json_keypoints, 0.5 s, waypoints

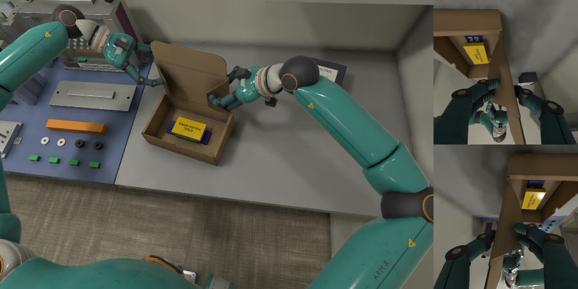R 596 -31 959, 21 74 -64, -98 15 -15, 30, tips 0 -22 146, 12 21 146, -12 28 147. L 621 144 962, 3 -77 -64, 98 -10 16, 24, tips 0 19 146, 12 -17 147, -12 -26 147. Base. Camera 208 -162 1505, 39 17 -90, 24 -97 -8
{"right": {"points": [571.2, -119.6, 1035.9, 620.5, -34.8, 962.5, 572.0, -27.5, 955.1], "thumb": [0.0, -22.1, 145.5], "index": [11.5, 21.3, 146.2], "middle": [-11.5, 27.7, 146.8]}, "left": {"points": [617.1, 236.5, 1038.6, 642.3, 142.0, 965.7, 599.2, 146.2, 958.6], "thumb": [0.0, 19.3, 145.6], "index": [11.5, -17.0, 147.0], "middle": [-11.5, -26.3, 146.7]}, "base": [0.0, 0.0, 0.000]}

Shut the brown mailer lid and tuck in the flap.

{"right": {"points": [571.2, -117.2, 1033.5, 621.1, -34.7, 958.3, 575.0, -24.1, 954.3], "thumb": [0.0, -23.9, 145.4], "index": [11.5, 13.4, 146.9], "middle": [-11.5, 27.2, 146.9]}, "left": {"points": [616.2, 233.1, 1036.8, 632.3, 140.9, 960.8, 610.7, 141.5, 958.7], "thumb": [0.0, 10.0, 142.5], "index": [11.5, -9.2, 144.5], "middle": [-11.5, -19.5, 145.6]}}
